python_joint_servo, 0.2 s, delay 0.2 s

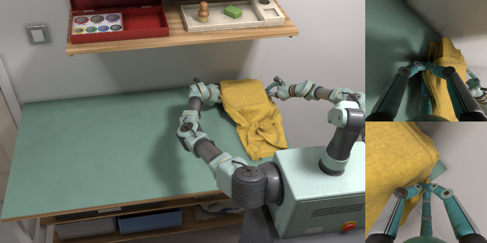R joints 82 19 -117 42 -23 16 -150, 803 -133 797, 69 47 -55, 53 -84 -6, 1, tips 0 -11 148, 5 4 148, -6 5 148. L joints 68 22 -65 47 -104 47 -39, 783 130 820, 59 -51 -62, 52 -34 78, 0, tips 0 6 147, 5 -2 147, -8 -6 148. Torso joints 285. Base. Camera -551 503 1993, 70 -11 -70, -14 -99 1
right.servo_j([1.425, 0.331, -2.045, 0.739, -0.406, 0.278, -2.618])
right.gripper.move(0.001)
right.move_thumb(0.000, -0.011, 0.148)
right.move_index(0.005, 0.004, 0.148)
right.move_middle(-0.006, 0.005, 0.148)
left.servo_j([1.193, 0.379, -1.128, 0.819, -1.821, 0.823, -0.678])
left.gripper.move(0.000)
left.move_thumb(0.000, 0.006, 0.147)
left.move_index(0.005, -0.002, 0.147)
left.move_middle(-0.008, -0.006, 0.148)
torso.move(0.285)
base.move(0.000, 0.000, 0.000)

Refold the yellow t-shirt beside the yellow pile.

right.servo_j([1.438, 0.334, -2.062, 0.755, -0.408, 0.265, -2.601])
right.gripper.move(0.039)
right.move_thumb(0.000, 0.019, 0.128)
right.move_index(-0.027, -0.016, 0.117)
right.move_middle(0.028, -0.016, 0.117)
left.gripper.move(0.038)
left.move_thumb(0.000, -0.021, 0.128)
left.move_index(-0.026, 0.015, 0.118)
left.move_middle(0.026, 0.015, 0.118)
